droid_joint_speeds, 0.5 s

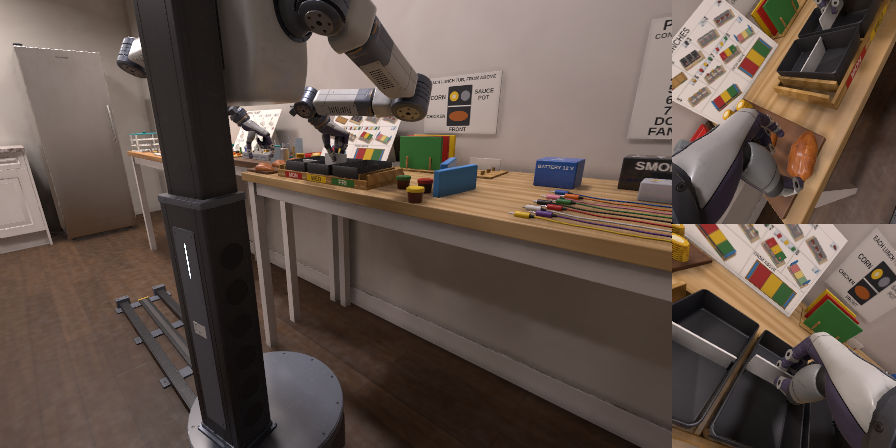R joints 59 13 -94 113 15 -106 106, 441 32 933, 13 1 -99, 97 -20 12, 0, tips 15 41 123, 24 52 126, 6 52 125, -10 43 56, -22 41 51. L joints 54 90 -82 111 101 -31 -34, 422 384 934, -1 1 -100, -73 68 1, 45, tips 15 -6 124, 15 -88 125, 6 -44 74, -10 -40 66, -21 -39 60. Torso joints 785. Base. Camera -541 -670 1069, 77 56 -30, 58 -82 -4

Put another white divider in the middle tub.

[-0.07, -0.02, -0.14, -0.08, -0.21, 0.05, 0.07, 1.00, 0.000, 0.000, 0.000, 0.000, 0.000, 0.000, 0.000, 0.000, 0.000, 0.000, 0.000, 0.000, 0.000, 0.000, 0.000, 0.00, 0.00, 0.00, 0.00, 0.00, 0.00, 0.00, 0.53, 0.000, 0.000, 0.000, 0.000, 0.000, 0.000, 0.000, 0.000, 0.000, 0.000, 0.000, 0.000, 0.000, 0.000, 0.000, 0.000, 0.000, 0.000, 0.000]
